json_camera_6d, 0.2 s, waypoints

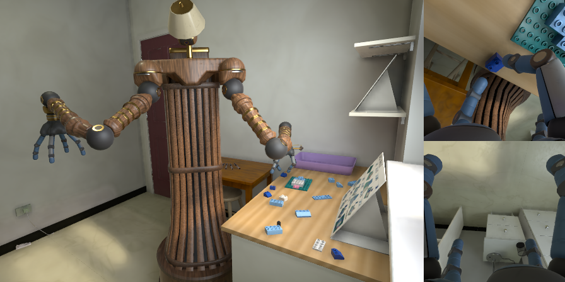R -790 70 1227, 4 98 20, 26 18 -95, 195, tips 0 -110 179, 109 0 179, 0 109 179, -109 0 179. L 486 191 1593, 3 98 20, 68 12 -72, 43, tips 0 31 179, 146 0 157, 0 -31 179, -146 0 158. Base. Camera 566, -4 -98 -20
{"right": {"position": [-0.790, 0.070, 1.227], "rotation": [0.964, -0.086, 0.250, 0.262, 0.180, -0.948], "gripper": 0.195, "thumb": [0.000, -0.110, 0.179], "index": [0.109, 0.000, 0.179], "middle": [0.000, 0.109, 0.179], "ring": [-0.109, 0.000, 0.179]}, "left": {"position": [0.486, 0.191, 1.593], "rotation": [0.734, -0.155, 0.661, 0.678, 0.123, -0.724], "gripper": 0.043, "thumb": [0.000, 0.031, 0.179], "index": [0.146, 0.000, 0.157], "middle": [0.000, -0.031, 0.179], "ring": [-0.146, 0.000, 0.158]}, "base": [0.000, 0.000, 0.000]}

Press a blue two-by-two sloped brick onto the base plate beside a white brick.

{"right": {"position": [-0.790, 0.070, 1.227], "rotation": [0.964, -0.087, 0.250, 0.262, 0.179, -0.948], "gripper": 0.195, "thumb": [0.000, -0.110, 0.179], "index": [0.109, 0.000, 0.179], "middle": [0.000, 0.109, 0.179], "ring": [-0.109, 0.000, 0.179]}, "left": {"position": [0.487, 0.191, 1.592], "rotation": [0.738, -0.157, 0.656, 0.674, 0.124, -0.728], "gripper": 0.043, "thumb": [0.000, 0.032, 0.179], "index": [0.145, 0.000, 0.158], "middle": [0.000, -0.031, 0.179], "ring": [-0.146, 0.000, 0.157]}, "base": [0.000, 0.000, 0.000]}
